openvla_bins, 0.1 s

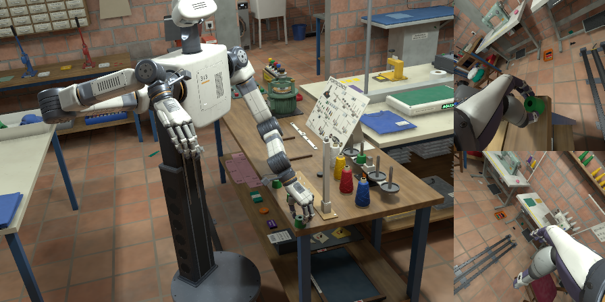R -120 -15 1200, 9 90 44, 59 30 -75, 96, tips 15 -12 123, 21 106 124, 4 106 125, -13 107 122, -28 104 102. L 273 250 1581, 10 89 44, -68 -26 69, 32, tips 15 -21 124, 24 -68 126, 6 -68 125, -10 -40 66, -21 -39 59. Base. Camera 976, -10 -89 -44

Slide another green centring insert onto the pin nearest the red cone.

128 128 128 128 128 128 255 128 128 128 128 128 128 128 128 128 128 128 128 128 128 128 128 124 126 128 128 128 43 128 128 128 128 128 128 128 128 128 128 128 128 128 128 128 128 128 128
